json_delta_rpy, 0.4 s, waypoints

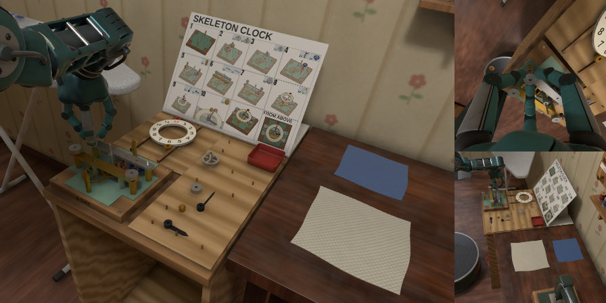R 370 280 839, 3 2 -100, 60 -80 0, 19, tips 0 -17 153, 16 9 152, -16 9 152. Base. Camera 169 -356 1263, 56 59 -58, 76 -64 9

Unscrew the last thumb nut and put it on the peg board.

{"arm": {"position": {"x": 0.9, "y": 0.4, "z": 0.6}, "rotation": {"roll": -1.3, "pitch": -0.1, "yaw": 51.3}, "grip": 0.03, "thumb": {"thumb_x": 0.0, "thumb_y": 11.4, "thumb_z": -5.5}, "index": {"index_x": -13.0, "index_y": -7.0, "index_z": -7.0}, "middle": {"middle_x": 12.5, "middle_y": -7.5, "middle_z": -6.5}}, "base": {"forward": -0.1, "left": 0.0, "turn_left": 0.0}}
